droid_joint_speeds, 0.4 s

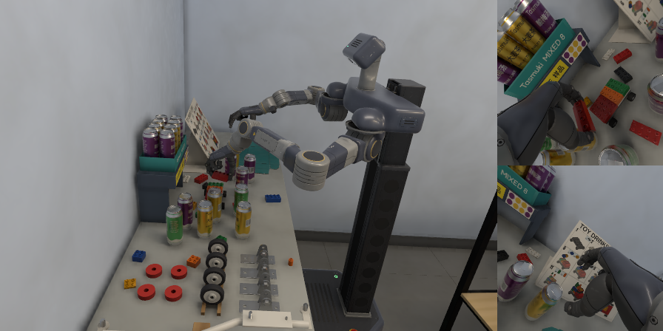R joints 80 89 -85 125 45 -56 58, 494 -270 1038, 37 0 -93, 93 0 37, 73, tips 15 3 124, 24 91 125, 7 91 125, -10 41 66, -21 39 59. L joints 43 89 -86 96 71 -62 33, 551 117 983, -1 -1 -100, -91 41 0, 57, tips 15 -11 125, 24 -83 125, 7 -84 125, -10 -42 56, -22 -42 51. Torso joints 553. Base. Camera 485 1296 1568, -3 -91 -42, -100 0 6

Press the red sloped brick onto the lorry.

[0.00, 0.00, 0.00, 0.01, 0.00, 0.00, 0.00, 0.24, 0.000, 0.000, 0.000, 0.000, 0.000, 0.000, 0.000, 0.000, 0.000, 0.000, 0.000, 0.000, 0.000, 0.000, 0.000, -0.50, -0.21, -0.32, -0.28, -0.77, -0.23, 1.26, 0.56, 0.000, 0.000, 0.000, 0.000, 0.000, 0.000, 0.000, 0.000, 0.000, 0.000, 0.000, 0.000, 0.000, 0.000, 0.000, 0.000, 0.000, 0.000, 0.000]
